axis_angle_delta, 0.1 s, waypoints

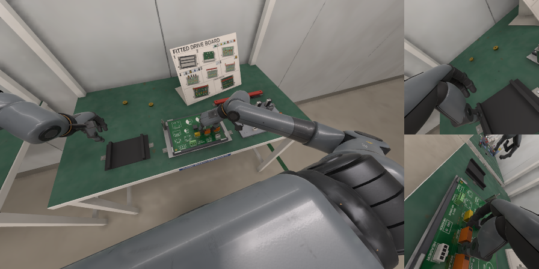R 475 -192 36, 20 -2 -98, 28 96 4, 18, tips 17 23 123, 26 69 125, 6 45 63, -14 43 56. L 527 229 149, 0 0 -100, -100 6 0, 35, tips 17 -21 124, 26 -72 125, 6 -72 125, -13 -40 66. Base. Head -21 56. Camera 116 -25 578, 52 -20 -83, -36 -93 0

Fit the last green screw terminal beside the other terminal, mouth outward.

right position: -0.2 -0.7 2.0; rotation: 0.42 0.91 0.02 0.5; gripper: 1.9; thumb: 0.1 -0.1 0.0; index: 0.0 0.0 0.0; middle: 0.0 0.0 0.0; ring: 0.0 0.0 0.0
left position: 0.0 0.0 0.0; thumb: 0.0 -0.1 0.0; index: 0.0 0.1 0.0; middle: 0.0 0.1 0.0; ring: 0.0 0.0 -0.1
base: 0.0 0.0 0.0
head: 0.1 0.0
